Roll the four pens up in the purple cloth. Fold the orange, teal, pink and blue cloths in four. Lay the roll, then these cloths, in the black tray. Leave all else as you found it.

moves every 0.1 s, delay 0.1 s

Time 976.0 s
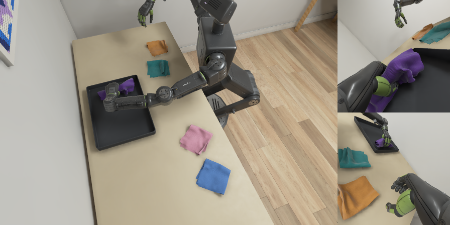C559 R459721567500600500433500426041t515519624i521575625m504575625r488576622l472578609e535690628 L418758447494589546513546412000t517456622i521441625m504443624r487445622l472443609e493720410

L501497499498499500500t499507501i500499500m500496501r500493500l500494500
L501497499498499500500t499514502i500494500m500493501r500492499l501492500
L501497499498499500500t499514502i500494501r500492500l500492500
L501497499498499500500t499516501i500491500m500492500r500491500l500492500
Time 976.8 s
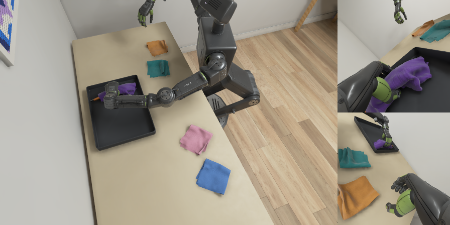C559 R459721567500600500433500426041t515519624i521575625m504575625r488576622l472578609e535690628 L417757446494592538516539409035t515480624i521430625m504430625r487429622l472428609e495718407

L501500498497500500500t500511499i500494500m500494500r500494500l500494500
L502500497497500499500
L502499498497500499500t500511500i500495500m500495500r500495500l500494500
L501499498497500499500
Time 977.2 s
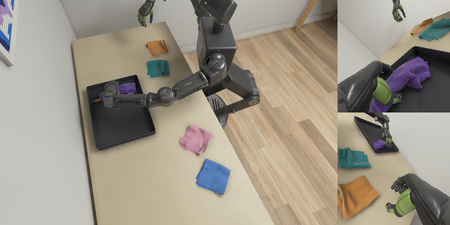C559 R459721567500600500433500426041t515519624i521575625m504575625r488576622l472578609e535690628 L418757445494594534516535408046t515486623i521424625m504424625r487424622l472422609e495718406

L501499498497500500500t500510500i500495500m500495500r500495500l500495500
L501499498497500500500t500509500
L501499497497500499500t500510500i500495500m500494500r500494500l500495500
L501497499496500499500i500496500m500496500
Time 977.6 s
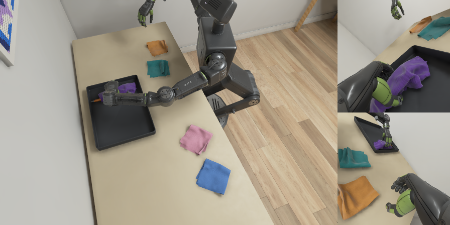C559 R459721567500600500433500426041t515519624i521575625m504575625r488576622l472578609e535690628 L418756444495595530516530406059t515493623i521419625m504419625r487419622l472416609e495716406

L501495500495500499500t500509500i500494500m500494500r500494500l501497500
L501493501495500500500t500505500
L501492501495500500500t500500501i500494500m500494500r500495500l500495499
L501492501495500499500t500496501
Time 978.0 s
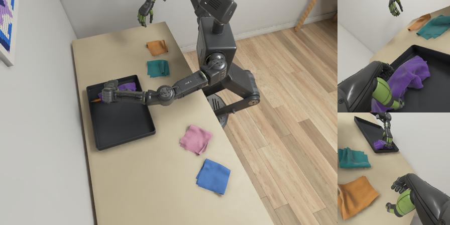C559 R459721567500600500433500426041t515519624i521575625m504575625r488576622l472578609e535690628 L418755444496597522516523404073t515501624i521413625m504413625r487412622l473412609e494714406

L500491501495500499500r500497500l499496499
L500486501496500499500
L501480501497500499500t501500500i500499500m500499500r500498500l500499499e498483502
L501476501497500500500t500501500e497482502
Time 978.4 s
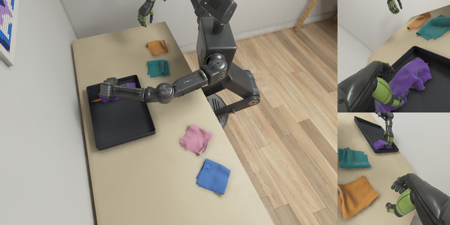C559 R459721567500600500433500426041t515519624i521575625m504575625r488576622l472578609e535690628 L417750444498599516517516403073t515497624i521410625m504410625r487409622l472407608e493711407

L501475501497500500500i500498500m500498500l500498499
L501475502497500499500
L501478501498500499500
L501485500
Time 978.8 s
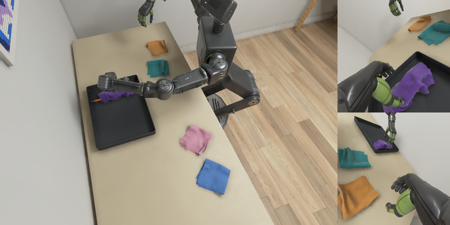C559 R459721567500600500433500426041t515519624i521575625m504575625r488576622l472578609e535689628 L417739445498599511517511402076t515498624i521408625m504408625r487408622l473409608e492702409

hold
hold
hold
L498499498499499503500t500497500i500502500m500501500r500501500l500499500
L494499496498498506500t500492500i500504500m500502500r500505500l500502501
